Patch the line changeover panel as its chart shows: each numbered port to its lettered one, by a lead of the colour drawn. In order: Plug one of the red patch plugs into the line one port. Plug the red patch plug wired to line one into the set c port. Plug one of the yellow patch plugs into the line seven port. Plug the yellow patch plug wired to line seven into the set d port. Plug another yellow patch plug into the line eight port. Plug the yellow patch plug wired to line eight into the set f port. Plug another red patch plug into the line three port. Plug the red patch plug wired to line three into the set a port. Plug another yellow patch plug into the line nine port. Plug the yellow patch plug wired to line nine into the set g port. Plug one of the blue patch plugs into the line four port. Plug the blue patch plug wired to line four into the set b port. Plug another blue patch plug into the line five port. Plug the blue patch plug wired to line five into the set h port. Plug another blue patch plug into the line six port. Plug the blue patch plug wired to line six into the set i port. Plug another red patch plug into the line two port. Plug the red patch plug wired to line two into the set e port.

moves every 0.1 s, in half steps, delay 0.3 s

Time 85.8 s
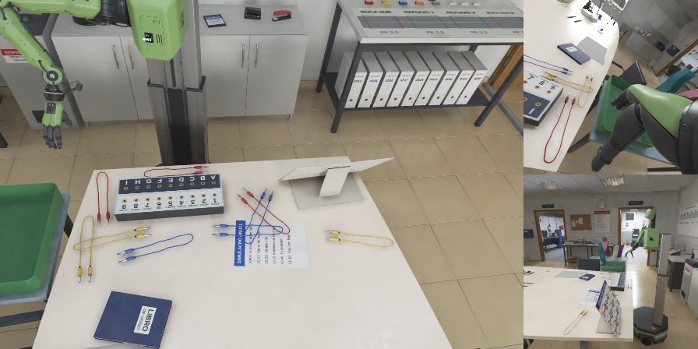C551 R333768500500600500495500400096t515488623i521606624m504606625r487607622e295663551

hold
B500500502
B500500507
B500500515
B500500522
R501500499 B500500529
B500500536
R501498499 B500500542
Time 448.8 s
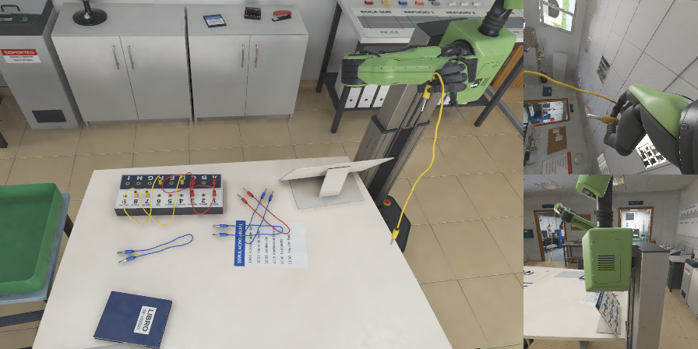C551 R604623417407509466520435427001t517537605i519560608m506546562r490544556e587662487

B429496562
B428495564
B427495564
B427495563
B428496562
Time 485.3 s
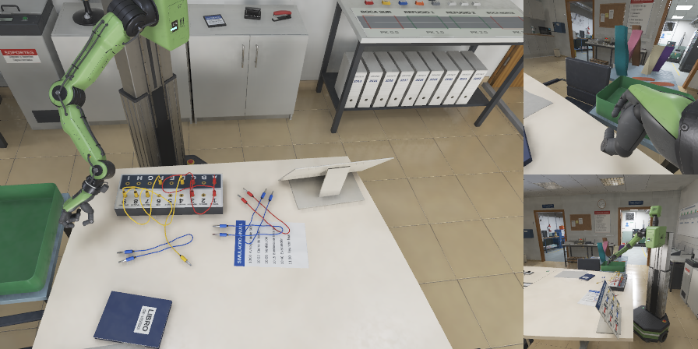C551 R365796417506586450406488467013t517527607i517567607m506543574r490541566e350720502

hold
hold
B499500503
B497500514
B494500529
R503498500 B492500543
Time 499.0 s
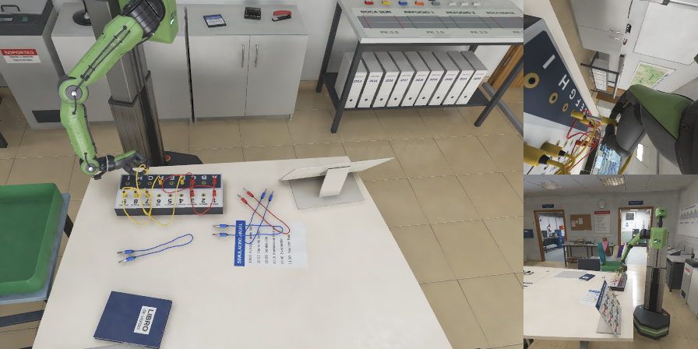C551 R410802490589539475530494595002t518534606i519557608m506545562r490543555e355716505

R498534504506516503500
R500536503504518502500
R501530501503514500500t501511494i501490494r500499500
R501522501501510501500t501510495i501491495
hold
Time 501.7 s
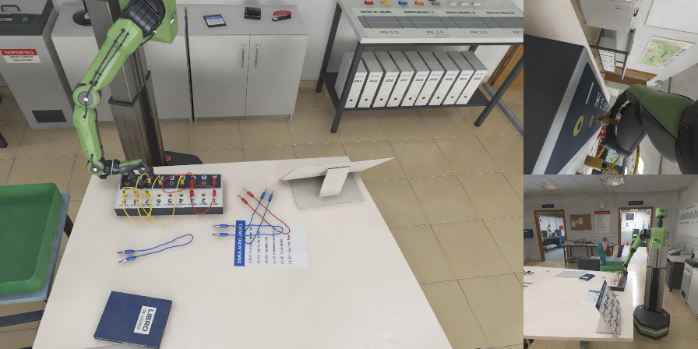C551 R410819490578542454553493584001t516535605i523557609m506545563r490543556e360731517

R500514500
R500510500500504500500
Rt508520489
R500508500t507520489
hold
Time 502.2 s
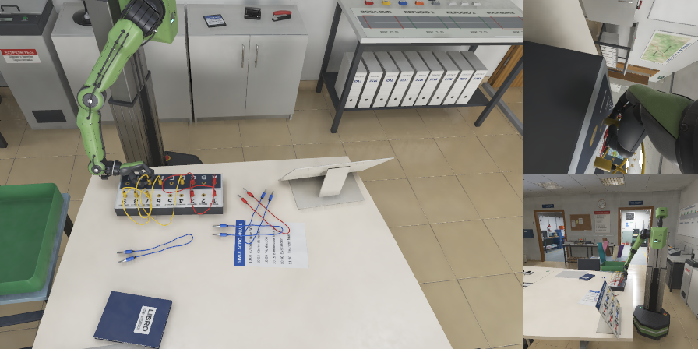C551 R410823490576542450557494582001t513535605i519557608m506545563r490543556e362735520

hold
Rt506515492i503485490
R501506499t502505498i501494497
R501504499t500499500i500501500
Rt500497501i500502500
R501500499500500500500t501496500i500502500
Rt501495502i500503500
R500496500t502493502i499508500m500499505r500498504
R501492501499498499500t504496501i499508499m500499506r500499505
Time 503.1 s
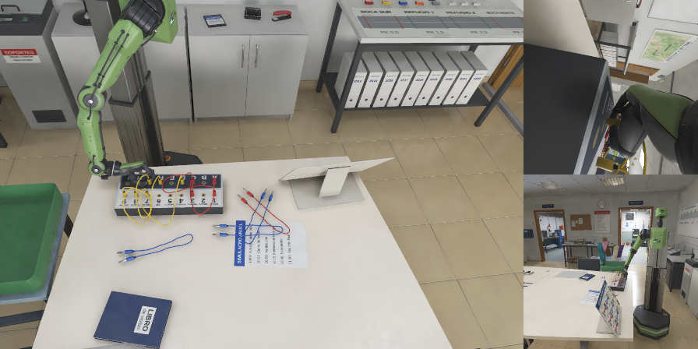C551 R409823490575543450558493581003t512534605i518560608m506545563r490543556e363735520

R500476500500492497500i499504500m500500506r500500506
R497456500504486496500t503500500m500500506r500499506
R487432504507476493500i500499500m500499505
R478416509507470490500t501500500m500499504r500499503
R476414512509470489500
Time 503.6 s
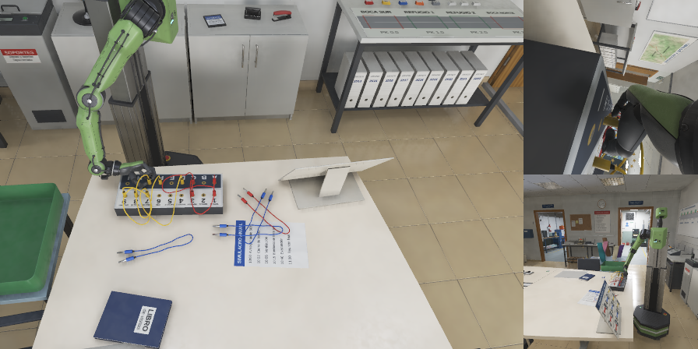C551 R410821490577542452555493583014t516527606i517568608m506544568r490542561e361734519

R478422512507472488500r500500501
R483438511506478489500
R487454507505484490500
R494476503
R499492501
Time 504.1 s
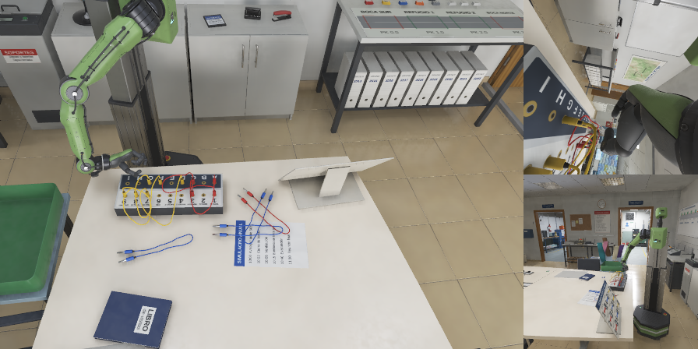C551 R405801493589538476532483593013t517527606i517567608m506543574r490541565e354718508

hold
R500500500500500500500
R503498497
R513492479500494503500
R527484458501490507500
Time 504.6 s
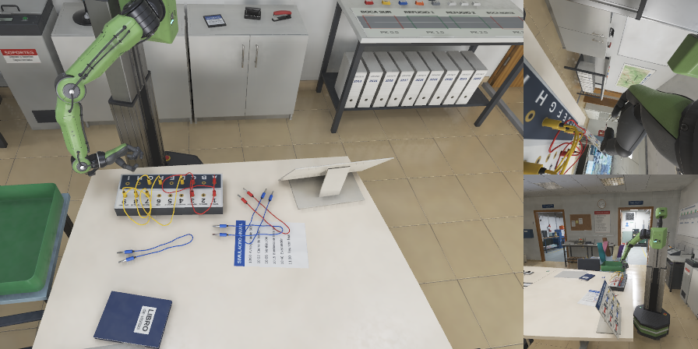C551 R403794494592534483525480595013t517527606i517567608m506543574r490540566e353714506

R546476432504484513500
R561470413505484520500
R567476399505490531500
R567486393501502542500
R560500389498518548500
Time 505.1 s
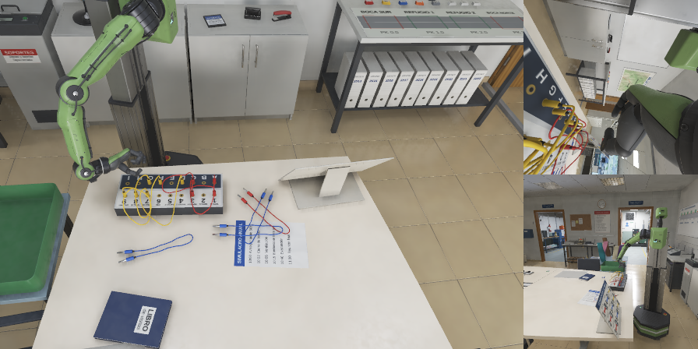C551 R411790484591541492517480596013t517527606i517567608m506543574r490540566e359711498

R547512387497534549500
R533524389494548547500
R519530394493556542500
R504534405493562537500
R493536413492566529500
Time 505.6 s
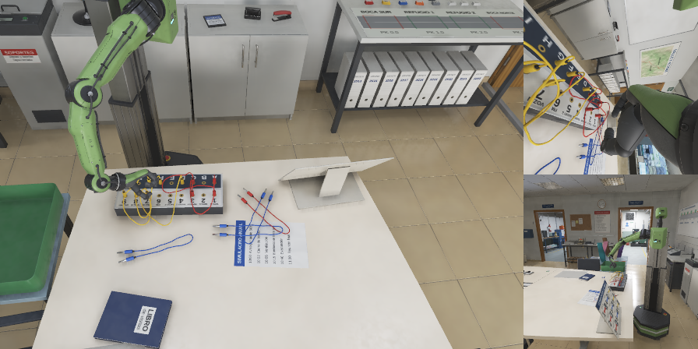C551 R426791453564575483538489592013t517527606i517567608m506543574r490540566e375701483

R484536422489568524500
R477534426489570521500
R472530433490572515500
R471524440488572511500
R471520445486572508500
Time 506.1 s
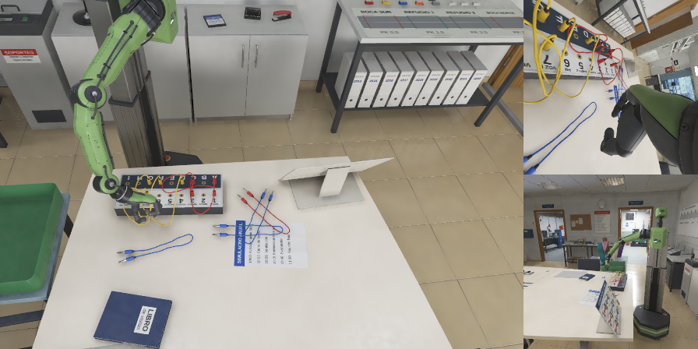C551 R423800428519586452583512554013t517527606i517567608m506543574r490540566e380700480

R470512451483570505500
R467506457481570504500
R467500465480570499500
R467492471477570496500
R468486478476568495500
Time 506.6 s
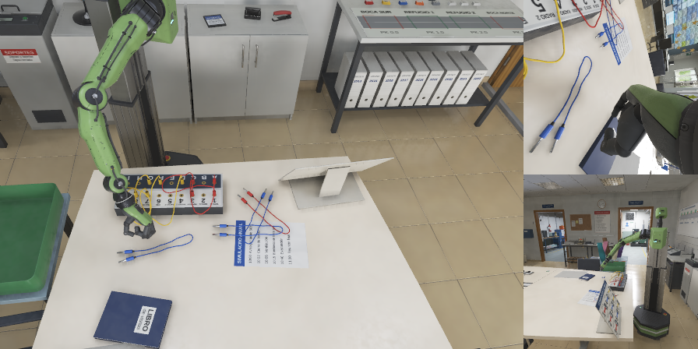C551 R414803411476579443597522490013t517527606i517567608m506543574r490540566e380704482

R471480486473568495500
R472476493472566493500
R475472499473558492500
R480472505475548494500
R483476508480538497500
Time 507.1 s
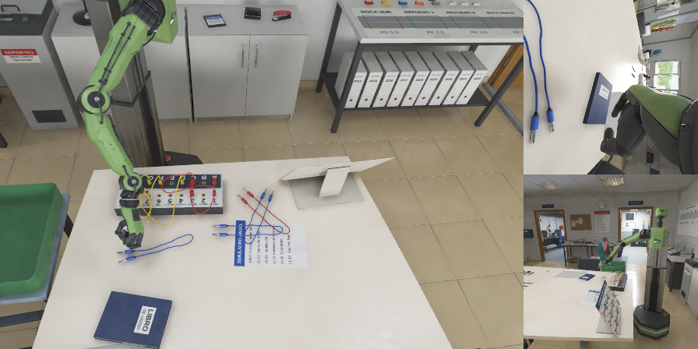C551 R405799405445569453570508429013t517527606i517567608m506543574r490540566e381709483

R488482508486526497500
R494490505493514498500
hold
hold
hold
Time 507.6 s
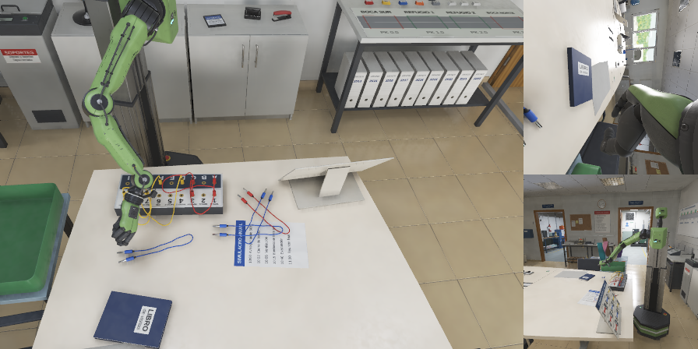C551 R400793407434565464540490409013t517527606i517567608m506543574r490540566e383712484

R500502500
R500512500e500512500
R500526500e500528500
R500540500e501540501
R500550500e503550503
R500554500e503552503
R501550501e503548503
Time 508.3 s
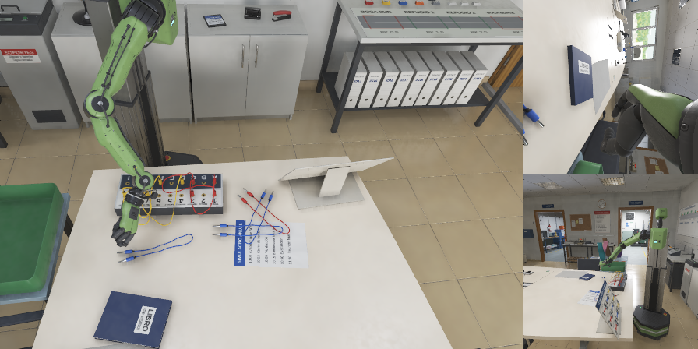C551 R399796407433565464539490408013t517527606i517567608m506543574r490540566e384715485

R501546501e501546501
R500546500e501546501
R500546500e501544501
R500544500e500544500
R500544500e500544500
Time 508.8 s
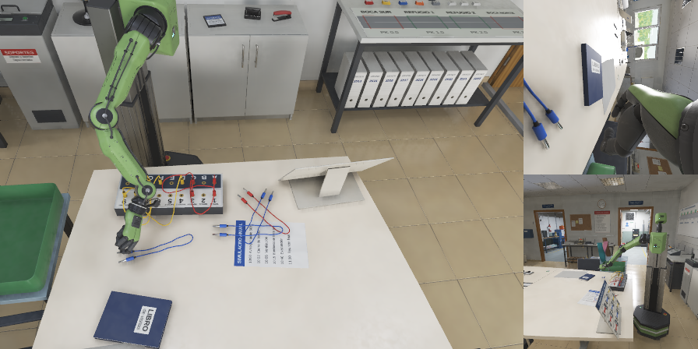C551 R399810407433565465539491408013t517527606i517567608m506543574r490540566e384729485

R501546501e501546501
R501540501e499540499
R500528500e497530497
Re499514496
hold
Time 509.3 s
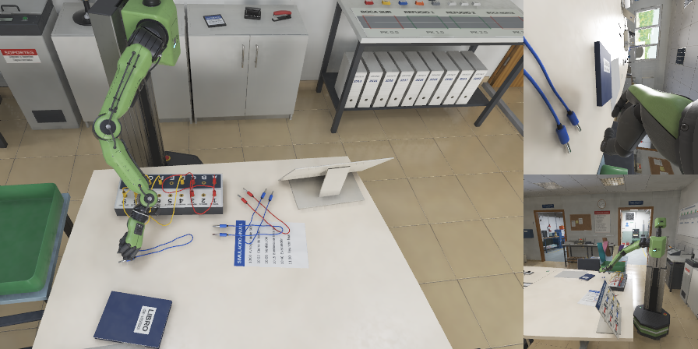C551 R399822407433565465539491408013t517527606i517567608m506543574r490540566e384741485

hold
hold
hold
R512508507503498500500
R525516515504498499500
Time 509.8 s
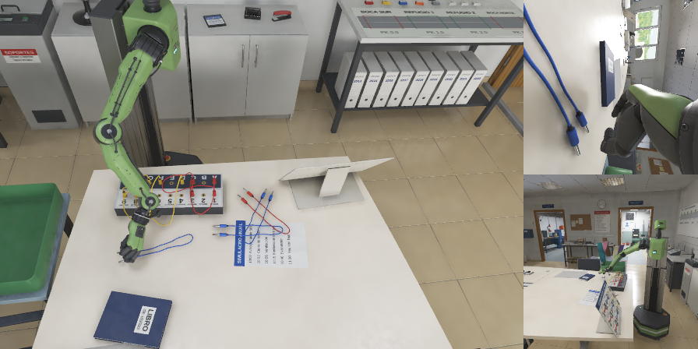C551 R399826407433565464539490408013t517527606i517567608m506543574r490540566e383745484

R531518518507498499500
R531520518507498499500
R529524516509498497500
R524528513509498497500
R512532507509498497500
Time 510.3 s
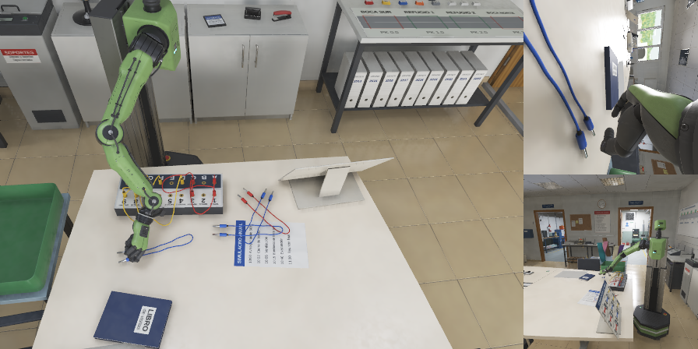C551 R404828409434567466540493409013t517527606i517567608m506543574r490540566e385748486

R501530501506500497500
R492526497506500497500
R486518494
R482508492
R480502491
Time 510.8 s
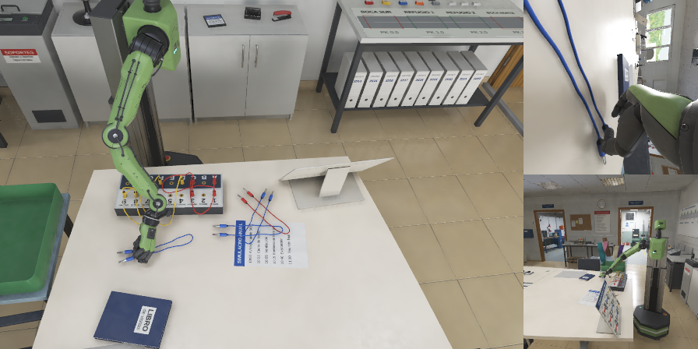C551 R408836412435570470541499409013t517527606i517567608m506543574r490540566e388754489

R479500489
R479500492
R485504495
R490510495
R496510498501500499500
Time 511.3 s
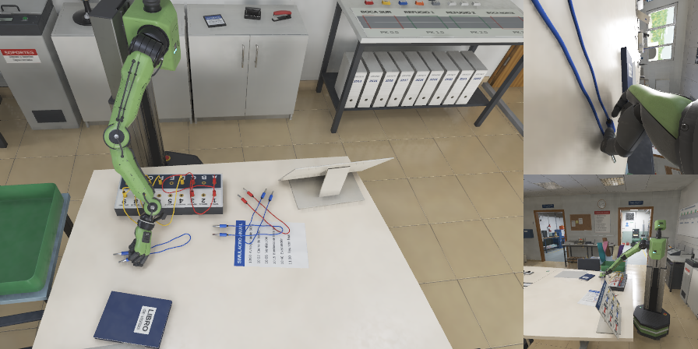C551 R404839410436571471541500409013t517527606i517567608m506543574r490540566e389755489

hold
hold
Rt502504501i501495500
hold
hold
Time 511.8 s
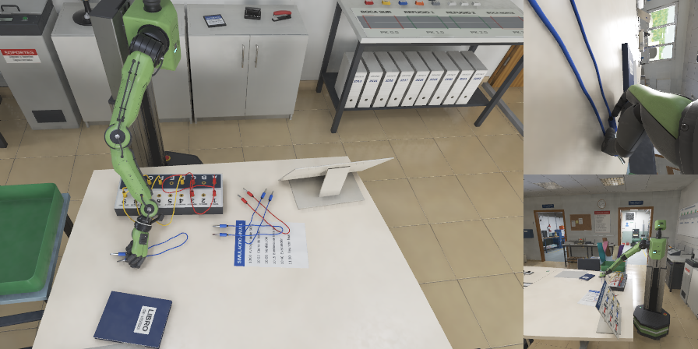C551 R402840409436572472541500409013t516528606i517567608m506543574r490540566e389756490

Rt501502500i500495500
Rt501502500
Rt501502500i500495500
Rt501503500i500495500
Rt501503500
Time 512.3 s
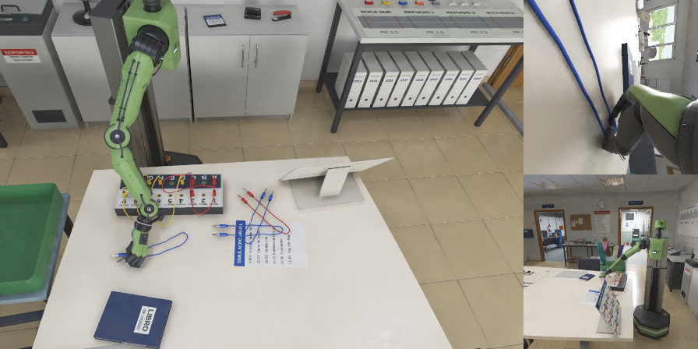C551 R402840409436572472541500409007t516531606i518563607m506543574r490540566e389756490

Rt501501500i500500501
Rt501501499i500498499
Rt502504498i501495498m500500497r500500497
hold
Rm500500497r500500497
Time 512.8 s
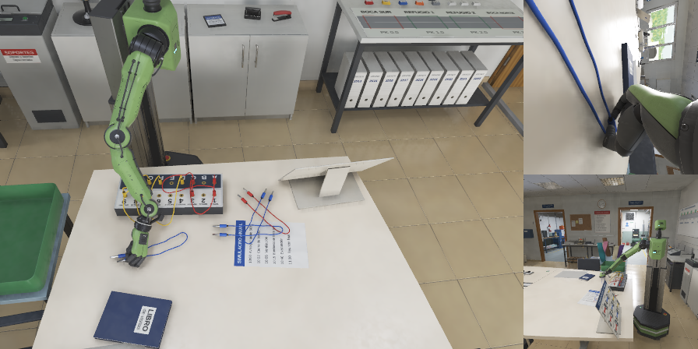C551 R402840409436572472541500409003t516533607i518560608m507543574r490540566e389756490

Rt501504498m500500497r500500497
Rm500500497
Rm500500497r500500497
hold
R499496501499500501500t501507497i501493497m500500497r500501497
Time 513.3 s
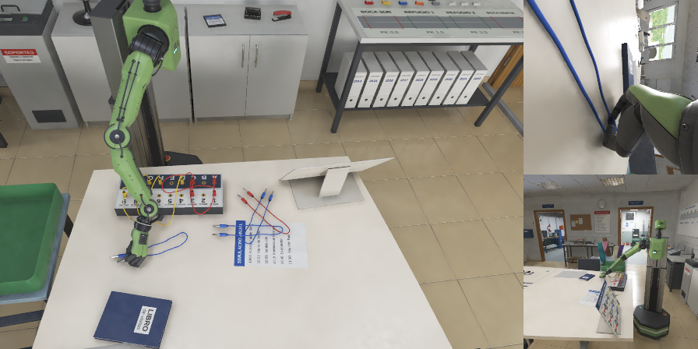C551 R402840409436572472541500409003t517533606i518559607m507543570r490541562e389756490

R500482500496500501500t502510495i502490495m500500497
R503466497491498503500t502511495r500501498
R507456502490496504500t501508496i501493497m500501498r500501498
R522454506491496508500t501505498i500495499m500501498
R544456511494496511500r500501499
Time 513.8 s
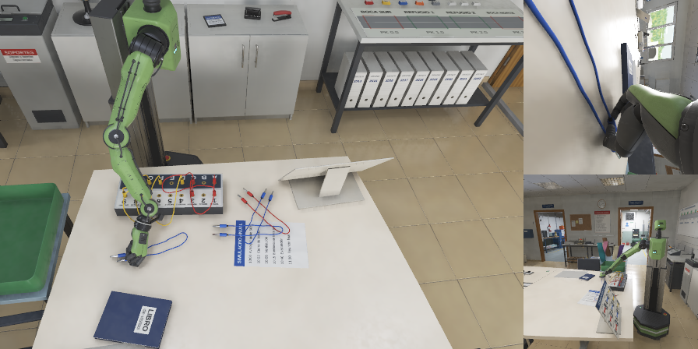C551 R401839409436571471541499409002t517534606i518558607m507543565r490541558e388754489

R559456513495494515500i501495498m500501499
R566450515497494517500
R570444519497494520500
R574434524498494521500
R576422525498496521500
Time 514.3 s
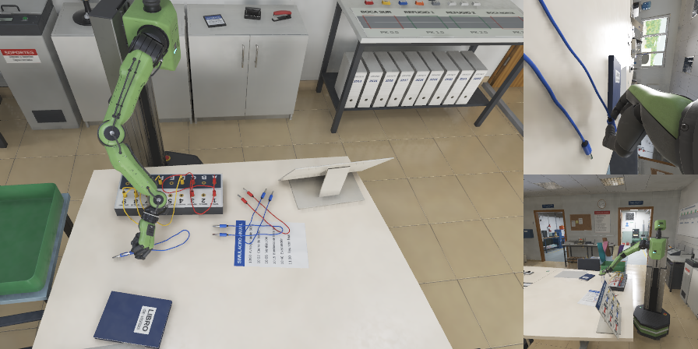C551 R410826410432564463545497411003t517533607i518558608m507545563r490543556e386748485

R576414528498496521500t501506497i501495497
R571406529498494521500t501508496i501494496
R567398528498494521500t501509495i501493496
R563394526498494518500t501510495i502492496
R557390523497494517500t501511494i502490495
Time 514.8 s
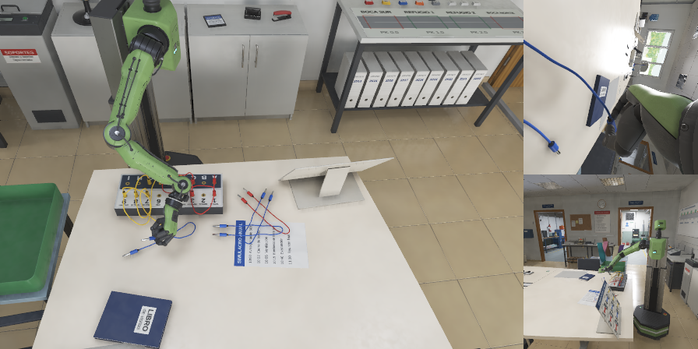C551 R430806416424549459550504413003t517533607i519558608m507545563r490543556e393746482

R550386521495492515500
R546384517494492514500t501512494i501489494
R541382511494492511500
R535380508493492510500
R531380504491492508500t501510494i502491495
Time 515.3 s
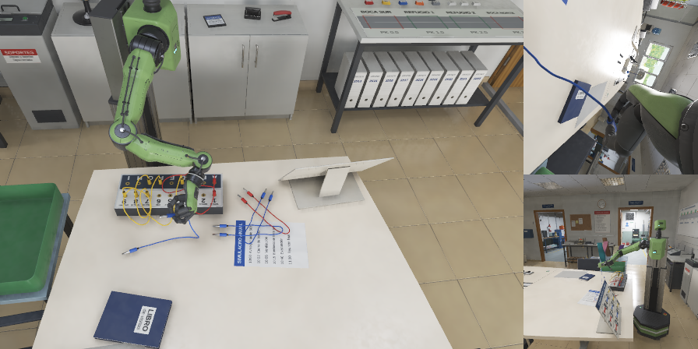C551 R447776423420535452555511417003t517533607i519558608m507545563r490543556e401739478

R527378499490490507500t501509495i502492496
R521376496487492507500t501506497i501495498
R514374495484492504500i501494497e507444488
R506374492486494502500
R497374491486496502500i501495497
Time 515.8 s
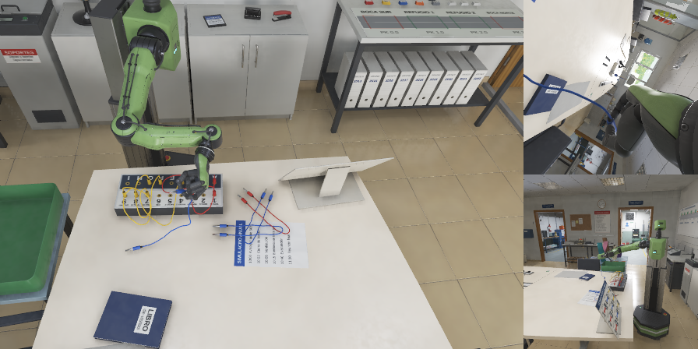C551 R457743424422525443561510421003t517533607i519558608m507545563r490543556e407727473

R487380495486500502500i501494497
R477380496484504501500t501508497i501493497
R473386498483504499500t501509496i501492496
R476392498484500498500t501510495
R487402498485494492500t500506496i501494497
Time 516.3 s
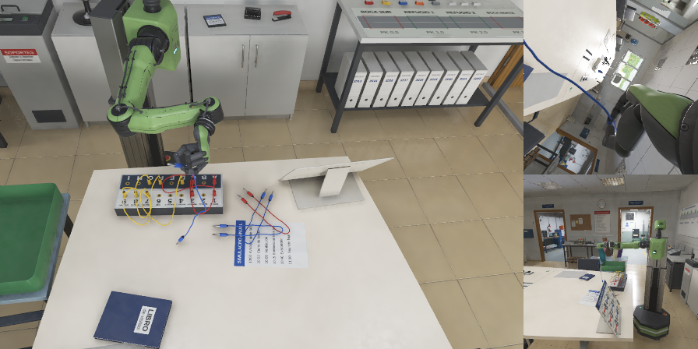C551 R457708422424515437564501423003t518533607i519558608m507545563r490543556e408713471

R497410497483488488500t500506497i501495498
R501418499483486485500
R499426501483488485500
R494434505486490485500i501495497
R493442507488490487500
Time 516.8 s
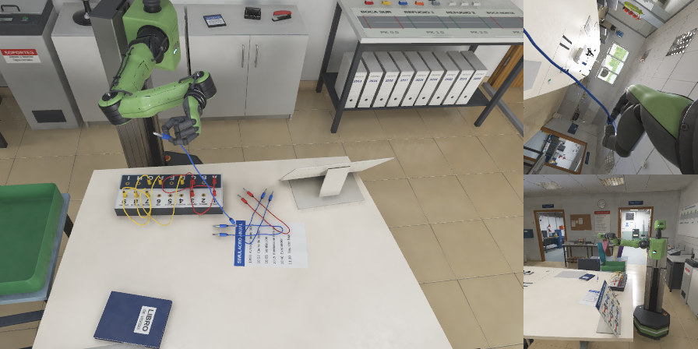C551 R453680421426510433565486426003t517533607i518558608m507545563r490543556e405701471

R493452507489492488500
R494462505492494491500
R496476504495496494500
R500488503
hold
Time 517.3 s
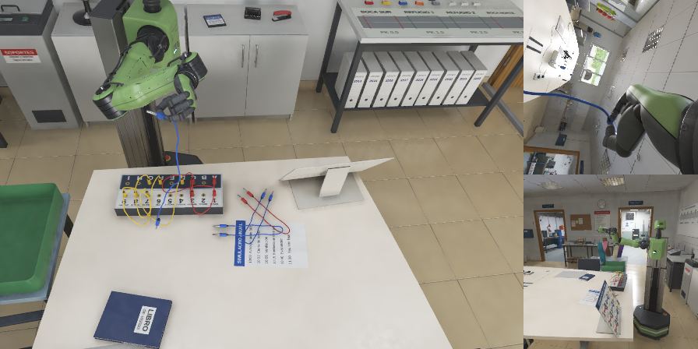C551 R451663422434511425569469435003t517533607i519558608m507545563r490543556e402696471

hold
hold
R500500500
hold
hold
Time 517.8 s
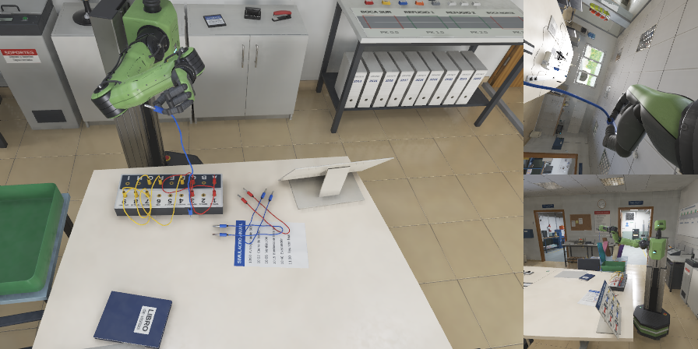C551 R451659422436510424569465437003t517533607i519558608m507545563r490543556e401695472

B500500507
B500500521
R503500503 B500500538
B500500553
R507500504 B500500562
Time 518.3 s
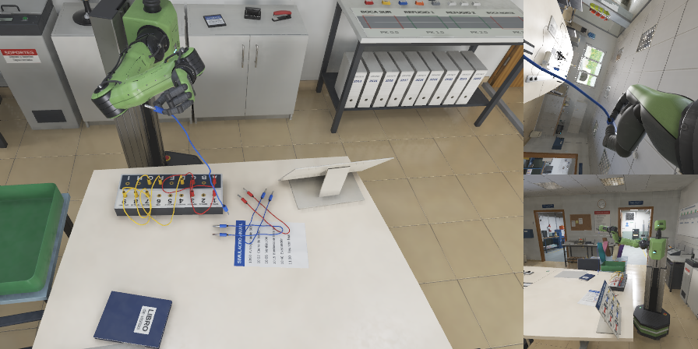C551 R452659422436510424570465437003t517533607i519558608m507545563r490543556e402695472

R504500504500500500500 B500500566
B500500565
B500500560
B500500549
R499498499 B500500535
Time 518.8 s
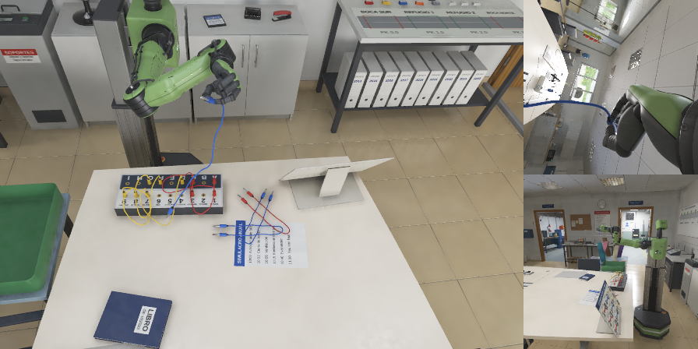C551 R487660437453510413581465452003t517533607i519558608m507545563r490543556e427695475

B500500518
R494498497 B496500504
B486500499
B473500499
B461500500
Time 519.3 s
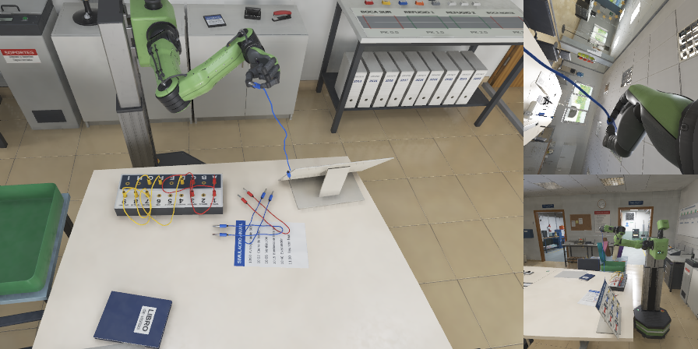C551 R512660454468510406587465466003t517533607i519558608m507545563r490543556e447695482

B451500500
B444500500
B439500500
B439500500
B441500501
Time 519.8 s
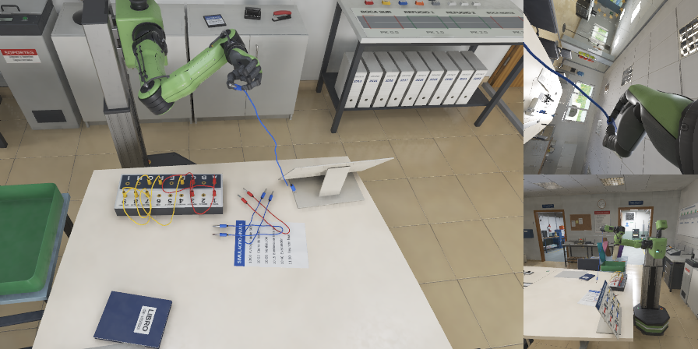C551 R496659450467511406587466466003t517533607i519558608m507545563r490543556e431695478

B447500501
B456500501
B467500500
B479500500
B492500498
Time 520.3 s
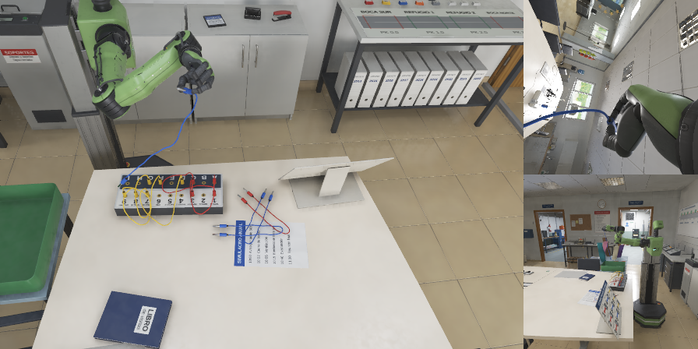C551 R464659442467511406587465466003t517533607i519558608m507545563r490543556e400695470

B499500488
B501500470
R497500497 B501500453
B500500443
B500500442
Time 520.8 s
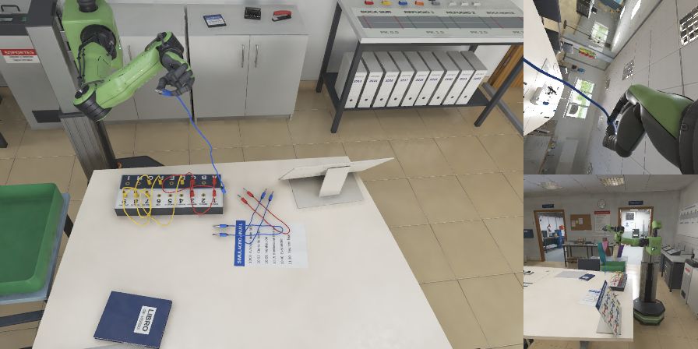C551 R453659438466511406587465465003t517533607i519558608m507545563r490543556e389695467

B500500449
B500500462
B500500481
hold
R503500503
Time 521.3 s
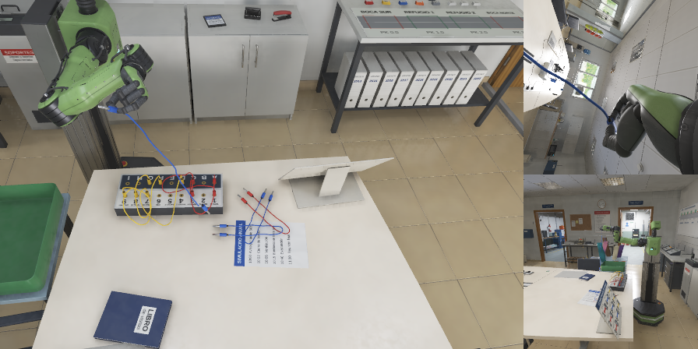C551 R422659418449511415579465449003t517533607i519558608m507545563r490543556e365696460

hold
hold
hold
hold
hold
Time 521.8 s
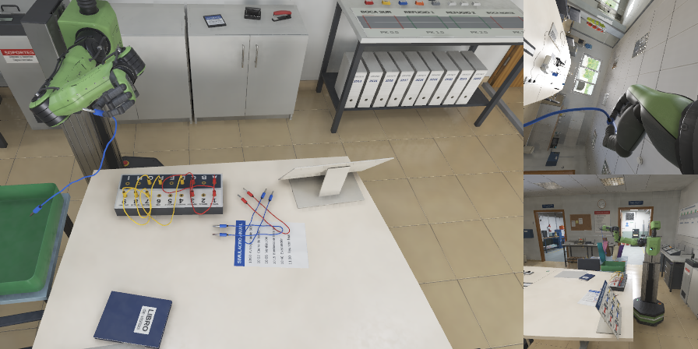C551 R417659416446510416577465446003t517533607i519558608m507545563r490543556e361696459

hold
R513502496497498503500
R526506489493496504500
R539510486491494505500
R547514483488490508500
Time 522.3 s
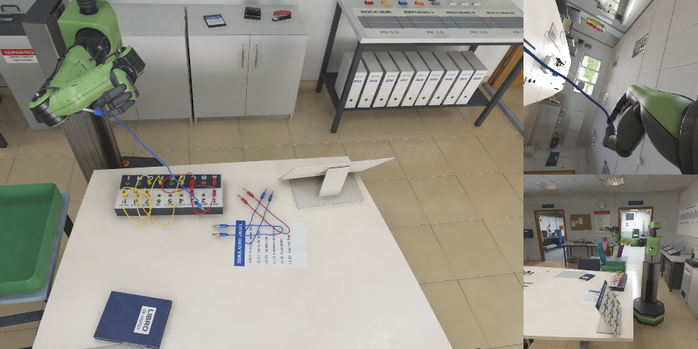C551 R417659416446510416577465446003t517533607i519558608m507545563r490543556e361696459

R554518479488488511500
R562520478488486511500t501507497i501494497
R567522475488482511500t501508496i501493496
R576526473488478514500t502509496i502492496
R586530469490474515500t502510495i502491495
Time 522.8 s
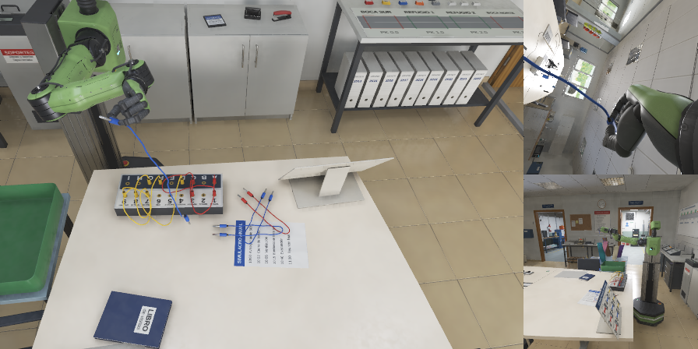C551 R428662412452499412583466455003t517533607i519558608m507545563r490543556e361690460

R593534465492470518500t502512494i502490494
R597536461495466521500i501489494
R602538459499464523500
R602540459503462524500
R596540462508464526500
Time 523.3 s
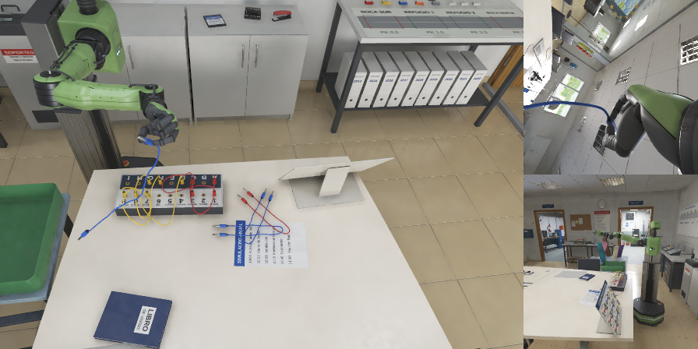C551 R450670403472484405594475477003t517533607i519558608m507545563r490543556e368680463

R585536467512468524500
R570532475513472523500
R557526482515478522500
R546522487515482519500
R538520494514486517500
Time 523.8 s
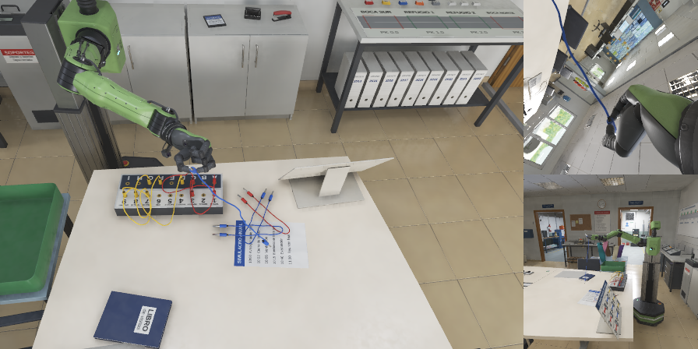C551 R478681392507485401600497507003t518533607i518558608m507545563r490543556e385673470

R531516501512488516500
R525514504511492514500t500509495i501493496
R521512505508494512500t500506497i501495498
R518510508508496509500
R512508507507496507500
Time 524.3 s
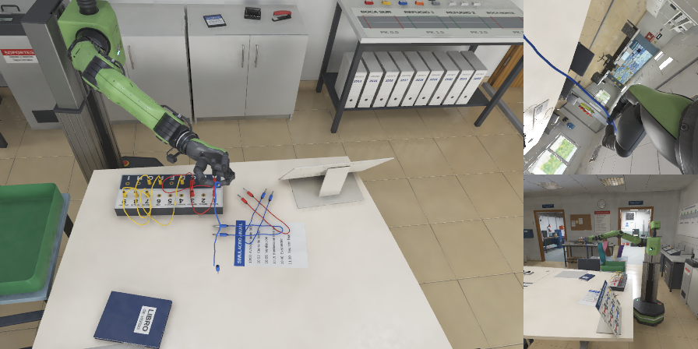C551 R491688389524500403596513523003t518533607i518558608m507545563r490543556e400675476

R505504506i501495497
R501500501501500501500
hold
hold
hold
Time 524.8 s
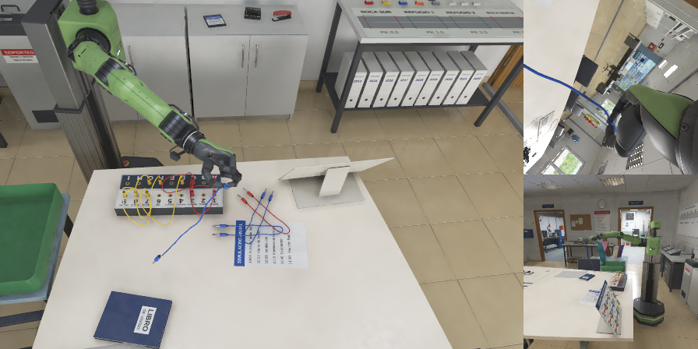C551 R495691391527508404594519528003t517533607i518558608m507545563r490543556e406679478

R499498501
hold
hold
hold
R494508503506496503500
